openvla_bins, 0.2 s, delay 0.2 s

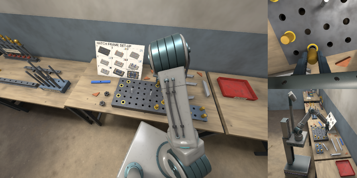R 200 -55 795, 0 56 83, -94 -28 19, 23. Base. Head 26 56. Camera 725, 0 -56 -83

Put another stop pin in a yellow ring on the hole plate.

128 133 136 128 128 128 0 128 128 128 128 128
